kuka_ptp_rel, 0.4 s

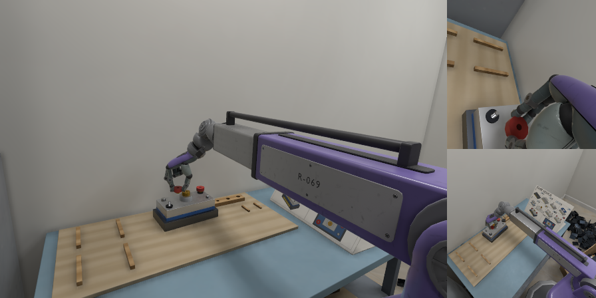R joints -11 90 199 32 -69 -61, 752 232 144, 1 -1 -100, 41 91 0, 22, tips 15 27 122, 25 63 123, 6 65 123, -8 29 65, -17 31 56. Torso joints 709. Base. Camera -63 308 473, 94 -27 -23, -27 -96 4

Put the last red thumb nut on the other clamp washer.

PTP_REL {A1 -1.25, A2 -1.13, A3 20.4, A4 2.53, A5 -5.04, A6 -9.88}
GRIP(7.7)
